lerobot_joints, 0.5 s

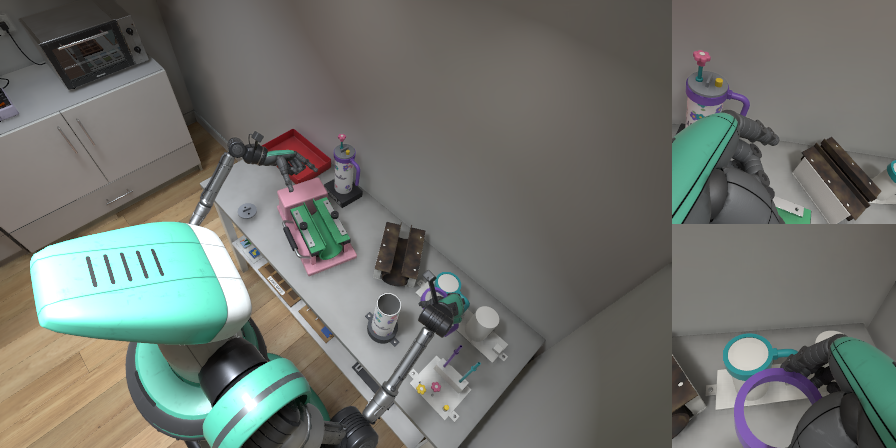R joints 24 21 -3 104 26 -82 47, 566 -234 238, 14 48 -87, 89 -45 -10, 76, tips 14 6 125, 21 97 127, 4 96 125, -12 93 122, -28 94 107. L joints 19 35 18 106 73 -81 38, 509 294 363, 11 -82 -56, -98 -19 8, 72, tips 15 12 123, 15 -105 124, 6 -43 75, -10 -40 66, -21 -39 59. Torso joints 333. Base. Camera 33 -390 1265, 39 43 -81, 75 -66 1
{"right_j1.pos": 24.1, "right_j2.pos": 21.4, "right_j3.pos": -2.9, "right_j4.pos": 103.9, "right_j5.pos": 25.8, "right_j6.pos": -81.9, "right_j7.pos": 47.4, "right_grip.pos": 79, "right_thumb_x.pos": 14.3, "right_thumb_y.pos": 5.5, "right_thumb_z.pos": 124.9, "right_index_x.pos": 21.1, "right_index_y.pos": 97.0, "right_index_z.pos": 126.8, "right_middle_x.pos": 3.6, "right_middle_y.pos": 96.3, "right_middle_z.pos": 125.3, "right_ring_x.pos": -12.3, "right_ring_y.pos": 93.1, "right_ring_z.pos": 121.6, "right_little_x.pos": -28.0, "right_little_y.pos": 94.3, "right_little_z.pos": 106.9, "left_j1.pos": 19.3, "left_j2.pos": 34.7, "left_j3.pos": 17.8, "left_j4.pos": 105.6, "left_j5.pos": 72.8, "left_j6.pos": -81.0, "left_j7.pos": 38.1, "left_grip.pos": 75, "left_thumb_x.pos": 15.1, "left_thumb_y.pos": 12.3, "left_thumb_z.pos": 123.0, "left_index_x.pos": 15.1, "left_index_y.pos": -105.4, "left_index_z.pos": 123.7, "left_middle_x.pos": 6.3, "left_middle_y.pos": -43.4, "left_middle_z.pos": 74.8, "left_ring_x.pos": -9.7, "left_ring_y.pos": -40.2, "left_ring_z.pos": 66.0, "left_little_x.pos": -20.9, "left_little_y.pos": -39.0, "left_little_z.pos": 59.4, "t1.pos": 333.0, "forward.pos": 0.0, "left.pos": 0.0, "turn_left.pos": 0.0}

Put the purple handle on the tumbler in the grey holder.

{"right_j1.pos": 16.5, "right_j2.pos": 18.3, "right_j3.pos": -7.2, "right_j4.pos": 120.7, "right_j5.pos": 20.7, "right_j6.pos": -90.0, "right_j7.pos": 56.3, "right_grip.pos": 64, "right_thumb_x.pos": 16.3, "right_thumb_y.pos": 38.5, "right_thumb_z.pos": 120.9, "right_index_x.pos": 20.2, "right_index_y.pos": 80.6, "right_index_z.pos": 128.8, "right_middle_x.pos": 4.5, "right_middle_y.pos": 79.4, "right_middle_z.pos": 124.3, "right_ring_x.pos": -12.4, "right_ring_y.pos": 93.0, "right_ring_z.pos": 121.6, "right_little_x.pos": -28.0, "right_little_y.pos": 94.3, "right_little_z.pos": 106.9, "left_j1.pos": 7.1, "left_j2.pos": 35.6, "left_j3.pos": 28.7, "left_j4.pos": 99.7, "left_j5.pos": 74.0, "left_j6.pos": -78.9, "left_j7.pos": 22.0, "left_grip.pos": 75, "left_thumb_x.pos": 15.0, "left_thumb_y.pos": 12.0, "left_thumb_z.pos": 123.1, "left_index_x.pos": 15.4, "left_index_y.pos": -105.6, "left_index_z.pos": 124.2, "left_middle_x.pos": 6.4, "left_middle_y.pos": -43.4, "left_middle_z.pos": 74.6, "left_ring_x.pos": -10.0, "left_ring_y.pos": -40.2, "left_ring_z.pos": 66.7, "left_little_x.pos": -20.6, "left_little_y.pos": -39.0, "left_little_z.pos": 59.1, "t1.pos": 333.1, "forward.pos": 0.1, "left.pos": -0.1, "turn_left.pos": 0.0}
